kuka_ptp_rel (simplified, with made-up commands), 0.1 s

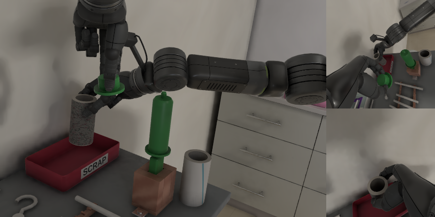R joints 69 -1 -62 52 10 -49 112, 738 72 847, 43 60 -67, 82 -58 0, 49, tips 16 13 124, 24 76 125, 6 77 125, -10 43 56, -22 42 51. L joints 142 44 -141 95 -44 39 156, 543 213 998, 0 0 -100, -68 73 0, 27, tips 15 -25 124, 24 -67 125, 7 -68 125, -10 -43 56, -22 -42 50. Torso joints 226. Base. Camera 163 641 1188, 50 -78 -38, -82 -57 10

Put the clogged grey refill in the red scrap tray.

R: PTP_REL {A1 -0.32, A2 -0.11, A3 -0.36, A4 -0.60, A5 -0.35, A6 0.72, A7 0.48}
R: GRIP(33.9)
L: GRIP(12.3)
